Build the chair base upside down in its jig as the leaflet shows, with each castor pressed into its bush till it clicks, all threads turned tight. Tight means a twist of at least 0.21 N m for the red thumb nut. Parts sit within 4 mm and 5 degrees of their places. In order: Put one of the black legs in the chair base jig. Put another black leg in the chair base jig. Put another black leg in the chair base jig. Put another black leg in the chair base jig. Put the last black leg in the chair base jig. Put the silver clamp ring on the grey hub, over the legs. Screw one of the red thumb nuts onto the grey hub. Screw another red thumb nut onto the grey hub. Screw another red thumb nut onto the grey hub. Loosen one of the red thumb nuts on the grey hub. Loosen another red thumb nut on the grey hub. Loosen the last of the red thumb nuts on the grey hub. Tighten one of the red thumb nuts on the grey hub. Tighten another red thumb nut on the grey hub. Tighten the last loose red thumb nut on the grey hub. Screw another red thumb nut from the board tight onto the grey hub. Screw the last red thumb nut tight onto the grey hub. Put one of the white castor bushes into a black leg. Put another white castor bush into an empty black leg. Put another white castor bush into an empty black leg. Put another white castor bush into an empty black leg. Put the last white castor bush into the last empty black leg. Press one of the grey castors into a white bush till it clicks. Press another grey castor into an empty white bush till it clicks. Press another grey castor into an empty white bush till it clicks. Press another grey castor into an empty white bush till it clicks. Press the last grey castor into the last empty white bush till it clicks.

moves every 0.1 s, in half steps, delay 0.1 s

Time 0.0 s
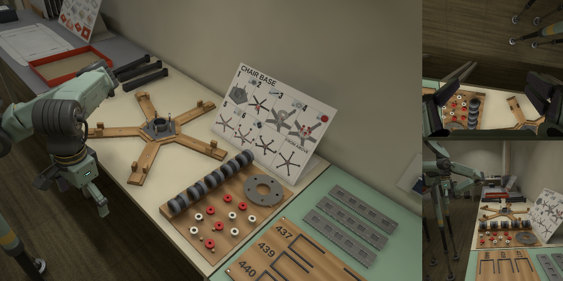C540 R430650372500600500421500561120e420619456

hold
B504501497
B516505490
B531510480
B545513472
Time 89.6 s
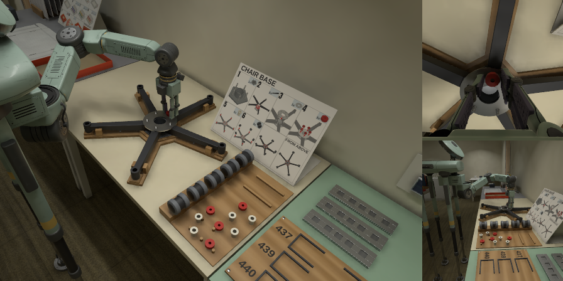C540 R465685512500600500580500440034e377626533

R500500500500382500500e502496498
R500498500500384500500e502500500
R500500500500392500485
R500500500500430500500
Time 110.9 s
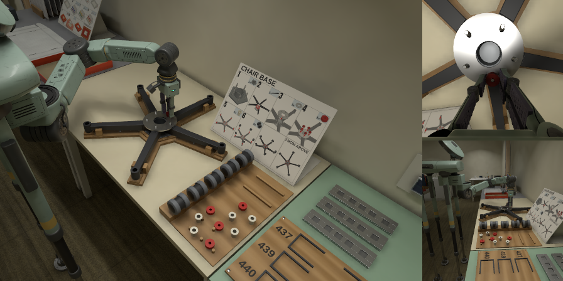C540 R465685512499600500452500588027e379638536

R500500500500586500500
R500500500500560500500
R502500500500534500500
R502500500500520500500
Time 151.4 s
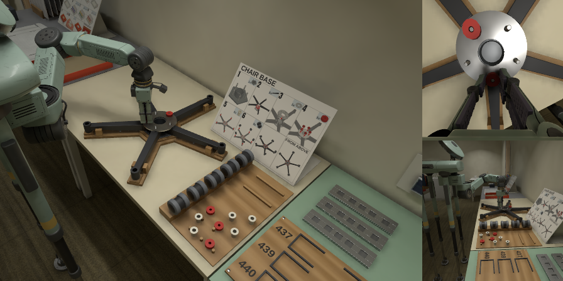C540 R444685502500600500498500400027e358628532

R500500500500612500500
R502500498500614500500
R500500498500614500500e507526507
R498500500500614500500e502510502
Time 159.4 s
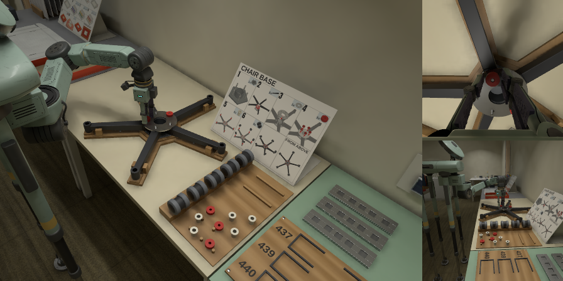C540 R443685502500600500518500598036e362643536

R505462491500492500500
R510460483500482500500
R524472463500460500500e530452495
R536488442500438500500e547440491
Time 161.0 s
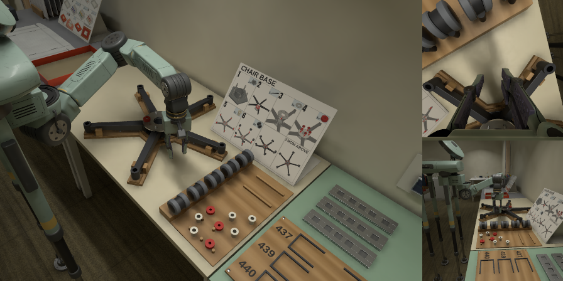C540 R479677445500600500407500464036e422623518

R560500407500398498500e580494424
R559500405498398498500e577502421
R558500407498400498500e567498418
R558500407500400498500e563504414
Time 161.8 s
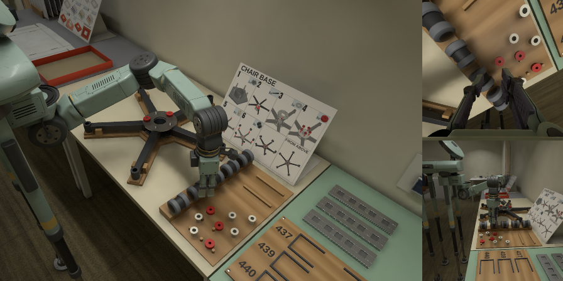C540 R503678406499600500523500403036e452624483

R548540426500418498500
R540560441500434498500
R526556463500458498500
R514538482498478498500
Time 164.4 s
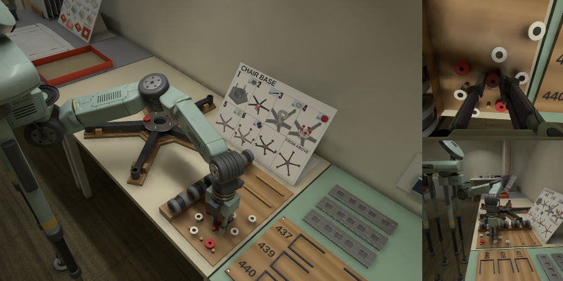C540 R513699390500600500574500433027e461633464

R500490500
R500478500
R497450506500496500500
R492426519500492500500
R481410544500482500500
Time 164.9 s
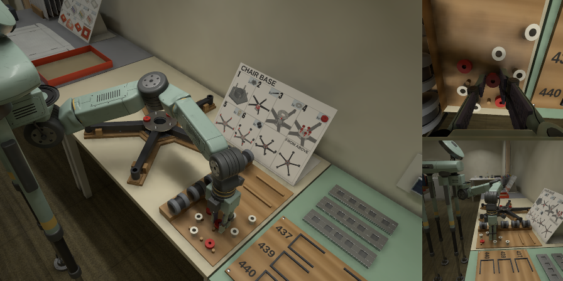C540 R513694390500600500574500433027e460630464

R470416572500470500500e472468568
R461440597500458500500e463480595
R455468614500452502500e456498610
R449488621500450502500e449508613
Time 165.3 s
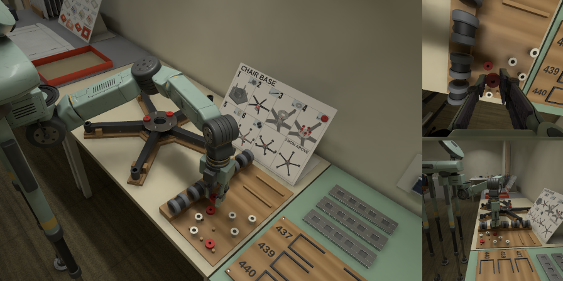C540 R507678403501600499586499449027e454623477

R449498621500450502500e440506608
R451502618500450502500e431496599
R449504621500448502500e420490594
R449504621500448502500e413490587
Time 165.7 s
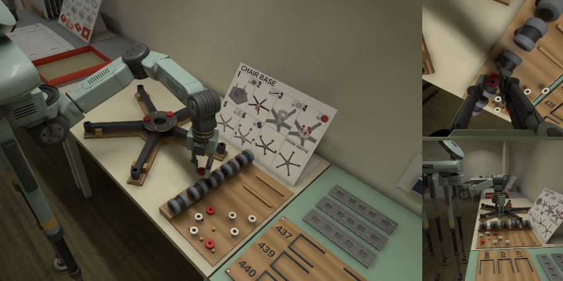C540 R497676428501600499598499482027e442623499

R450506623500448502500e408492579
R449506621500450502500e406494571
R450506623500448502500e401496564
R449506621500450502500e398498556
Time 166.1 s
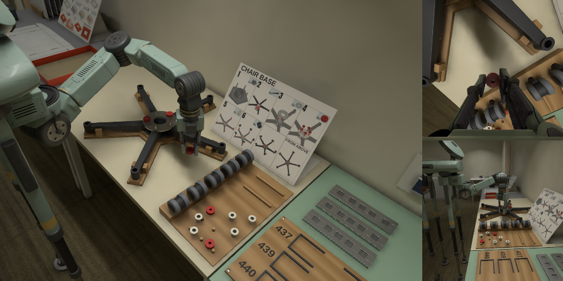C540 R488677449501600500599499514027e422621517

R449506621500450502500e397500548
R451506618500450502500e398500540
R451504616500450502500e401500532
R456504606500456502500
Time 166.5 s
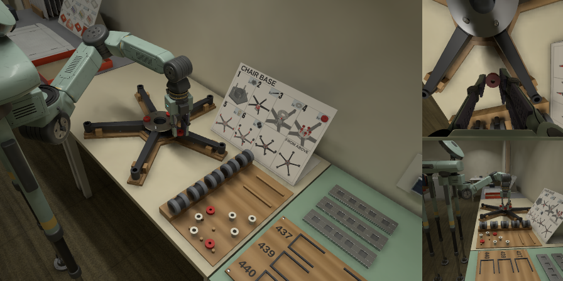C540 R477678477501600499586500552027e401621527

R464502587502462502500
R476502557502476502500
R487500530502488502500
R495500511500496500500
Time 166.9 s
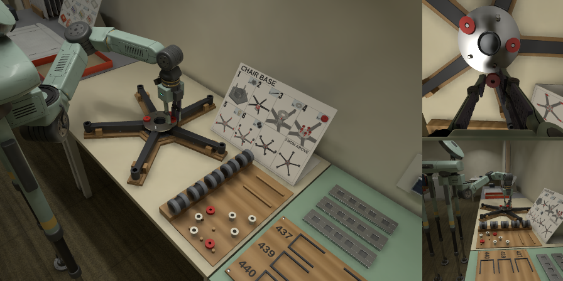C540 R469679495500600500569500572027e386621530

R500500502
hold
hold
hold
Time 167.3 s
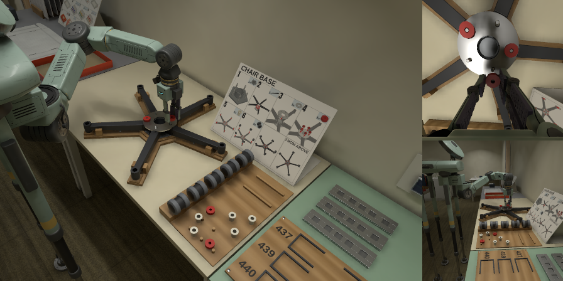C540 R469679496500600500568500574027e385621530

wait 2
R495500507500496500500
R489504511500494500500
R487512510500494500500
R493520505
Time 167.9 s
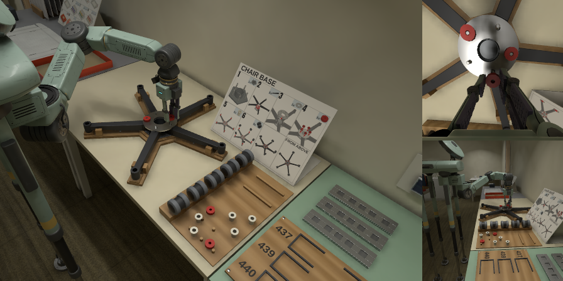C540 R467679497500600500566500575027e383621531

R496524502
R500524502
R500520500
R500516500
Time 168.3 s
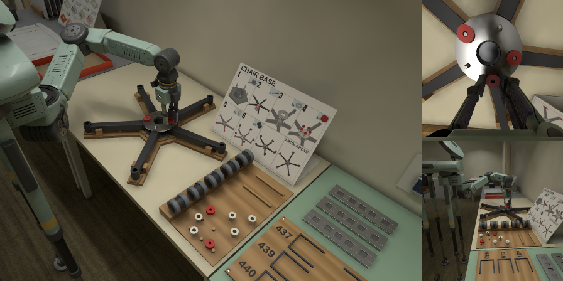C540 R467684498500600500565500576027e382623531

hold
hold
R500502502500546500490e505524507
R500502502500592500490
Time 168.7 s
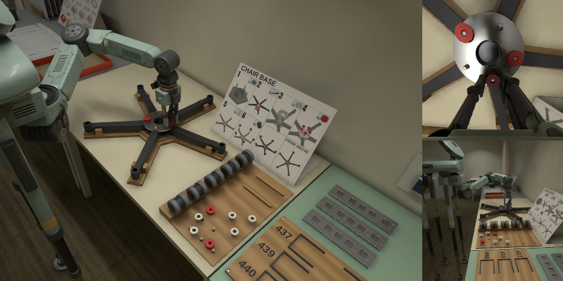C540 R467685498500600500565500576027e382623532

R500502500500614500490
R500502500502618500500
R500502500500618500500
R500502500500618500500e509540509
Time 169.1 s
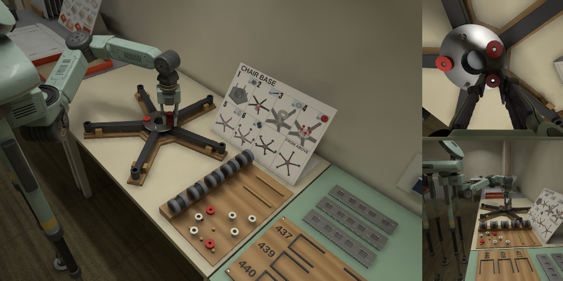C540 R467685498500600500600500504026e384631534

R500502500500618500500
R498502500500618500500
R498502500500618500500e500508502
R498502500500620500500
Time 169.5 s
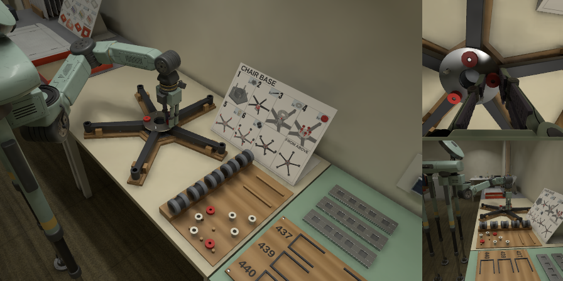C540 R467685498500600500577500437026e386638535

R498502498500620500500
R498502500500620500500e494498501
R496502500500618500500
R496502500500618502500e502504500
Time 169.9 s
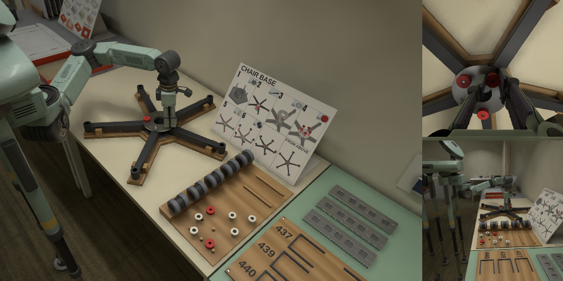C540 R467685498501600500495500400026e386639536

R496502500500620502500e498492498
R496502500500618502500
R496502502500620502500
R496502502502620502500e498496500
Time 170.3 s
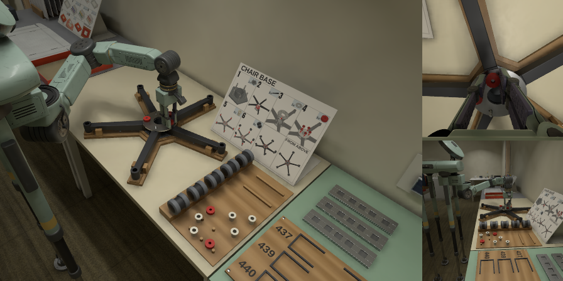C540 R467685498500600500422500437026e386638535

R496502502502618500500e496490498
R496502502502618500500
R496500502502618500500e498494498
R498500504502616500500
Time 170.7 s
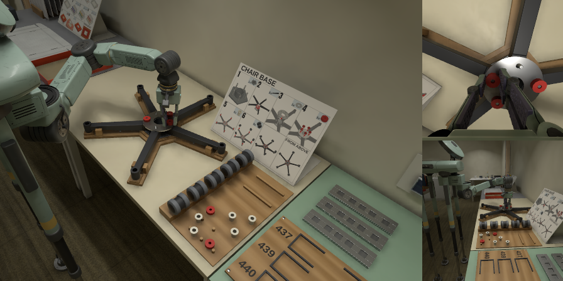C540 R467685497500600500401500516026e386640536

R498500504502618500500e500510502
R498500504500618500500e498492498
R498500504500618500500
R498500504502618500500e500510502
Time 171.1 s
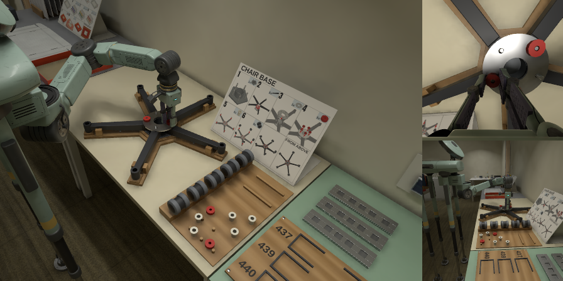C540 R467685497500600500446500584026e386639536

R498500504500618500500
R500500504500608500500
R500500502500574500500
hold
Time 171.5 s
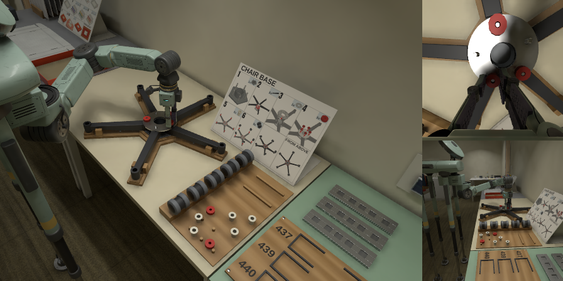C540 R467685498499600500520500598026e387643536

R500500502
hold
R500500502500492498510
R500500502500454498508
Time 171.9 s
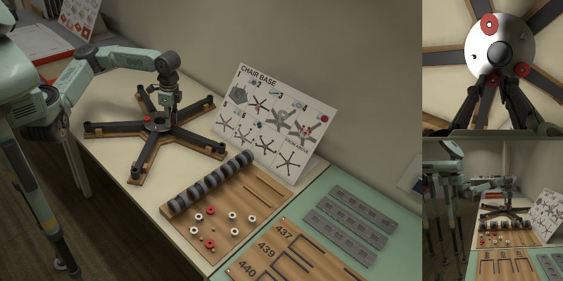C540 R467685498500600500526500597026e387644536

R500500502500412500500
R500500500500386502500
R500500500500384500500
R500498500500382500500
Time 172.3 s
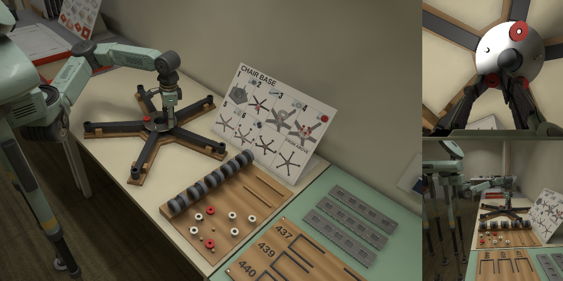C540 R467686498500600500465500594036e386640536

R500500500500382500500
R500500500500382500500
R500500500500382500500e489456489
R500500500500382500500
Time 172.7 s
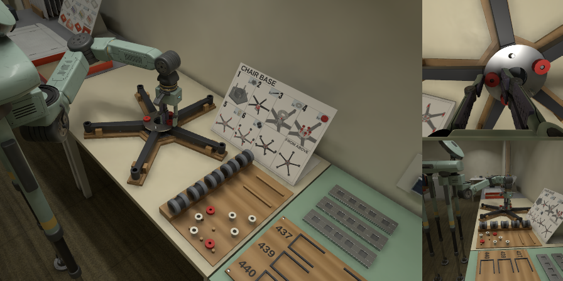C540 R467686498500600500407500537034e385633534

R500498500500382500500
R500500500500382498500e496490496
R500500500500384498500e496500500
R500500500500384500500e500506502
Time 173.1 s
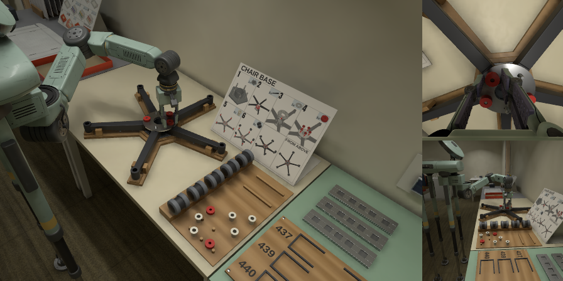C540 R467686498500600500411500455034e383626532

R500498500500384500500e500500500
R500500500500384500500e500496498
R500500500500382500500e500504502
R500500500500384500500
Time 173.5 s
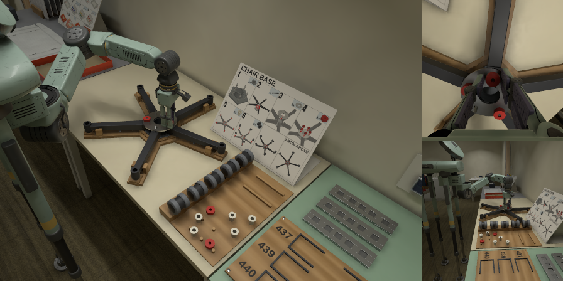C540 R467685498500600500472500404034e383626532

R500500500500380500500e500504502
R498500500500384500500e498498500
R500502500500384500500e500504502
R500500500500380500500e500500500
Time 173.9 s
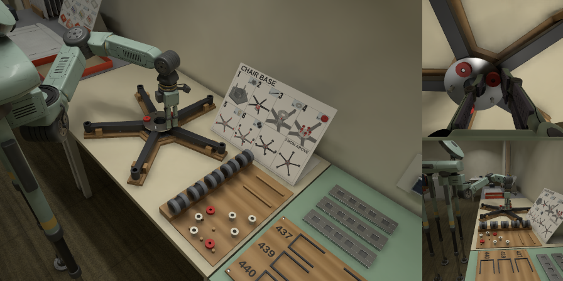C540 R467685498500600500553500415034e383626533

R500500500500384500500e500496498
R500500500500380500500e500500500
R500500500500382500500e500494498
R500500500500384500500e500504502
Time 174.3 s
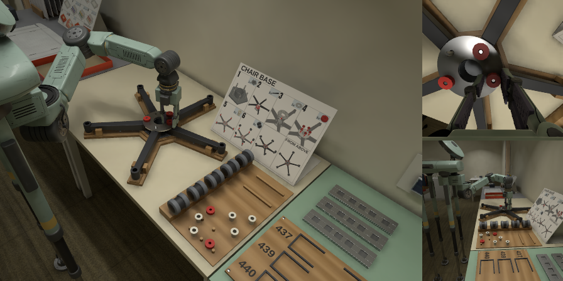C540 R467686498500600500599500484034e383626532

R500500500500392500485e500500500
R500500498500432500500
R500500500500482500500
R500500500500544500500
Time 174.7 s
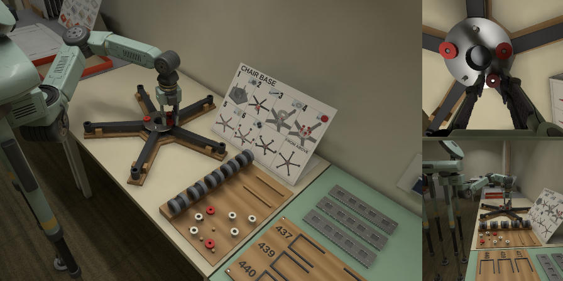C540 R467685498500600500591500542028e383625532

R500500500500590500500
R500500500500612500500
R500500500500616500500e507542511
R500500500500618500490
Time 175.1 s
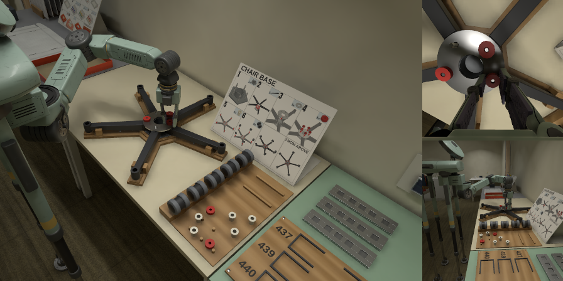C540 R467686498500600500598500482026e384630534

R498500500500618500500
R498500500500618500500
R498500500500616500500
R498500500500618500500e500502500
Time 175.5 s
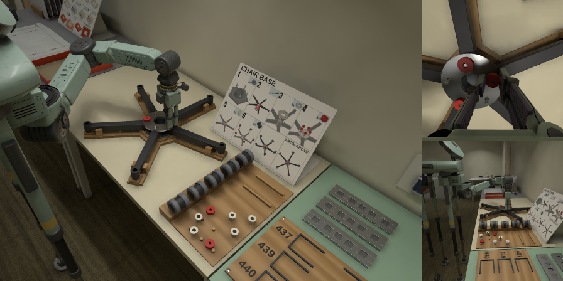C540 R467686498500600500553500415026e386637535

R498500500500618500500
R496500500500618500500e500504500
R496500500500618500500e496498500
R496500500500616500500
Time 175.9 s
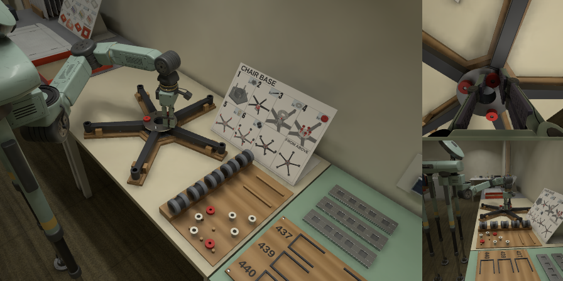C540 R467686498500600500472500404026e386639536

R496500500500616502500e498496500
R496500502500618502500e498490498
R496500502502618500500
R496498502502618500500e496500500
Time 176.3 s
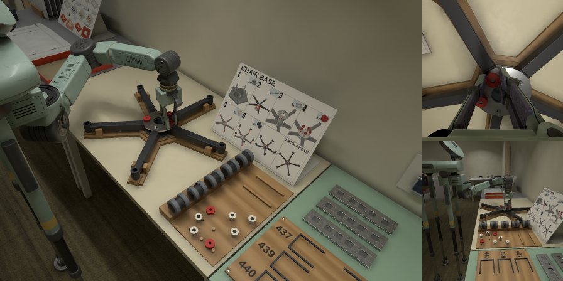C540 R467686498500600500411500455026e386638536

R496498502502618500500e498492498
R498498502502618500500
R498498504502616500500e498498500
R498498504502616500500e496492498
